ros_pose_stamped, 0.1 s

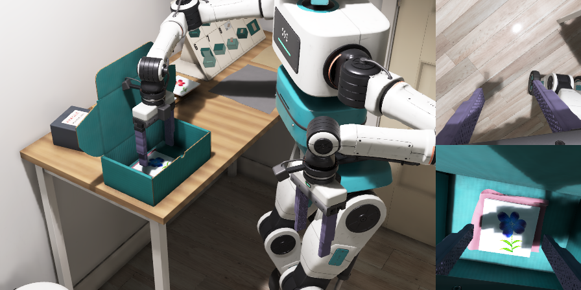R 472 -93 69, 0 0 -100, -71 -71 0, 109. L 209 440 174, 0 0 -100, 26 -97 0, 78. Base. Camera 615 1375 1106, -17 -80 -57, -98 21 0
right_pose: {position: {x: 0.4722, y: -0.0931, z: 0.0690}, orientation: {x: -0.924, y: 0.382, z: -0.001, w: 0.002}}
right_gripper: {position: 0.1094}
left_pose: {position: {x: 0.2087, y: 0.4395, z: 0.1736}, orientation: {x: 0.991, y: 0.131, z: -0.001, w: 0.000}}
left_gripper: {position: 0.0783}
base: {forward: 0.0000, left: 0.0000, turn_left: 0.000}

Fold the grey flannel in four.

right_pose: {position: {x: 0.4667, y: -0.0945, z: 0.1052}, orientation: {x: -0.924, y: 0.382, z: 0.000, w: 0.001}}
base: {forward: 0.0001, left: 0.0000, turn_left: 0.000}
